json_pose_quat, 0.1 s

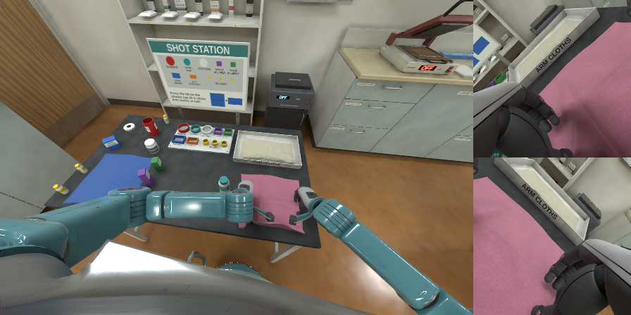R 401 -160 27, 0 -1 -100, 100 10 0, 35, tips 15 22 124, 21 72 126, 4 72 125. L 383 39 26, 0 0 -100, -100 -9 0, 36, tips 15 -21 124, 21 -72 125, 4 -72 125. Base. Camera 126 17 608, 61 14 -78, 22 -98 0
{"right": {"position": [0.401, -0.160, 0.027], "rotation": [0.002, 0.672, 0.740, -0.003], "gripper": 0.035, "thumb": [0.015, 0.022, 0.124], "index": [0.021, 0.072, 0.126], "middle": [0.004, 0.072, 0.125]}, "left": {"position": [0.383, 0.039, 0.026], "rotation": [0.000, -0.739, 0.673, 0.003], "gripper": 0.036, "thumb": [0.015, -0.021, 0.124], "index": [0.021, -0.072, 0.125], "middle": [0.004, -0.072, 0.125]}, "base": [0.000, 0.000, 0.000]}

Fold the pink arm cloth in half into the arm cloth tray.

{"right": {"position": [0.402, -0.160, 0.021]}, "left": {"position": [0.383, 0.040, 0.021]}}
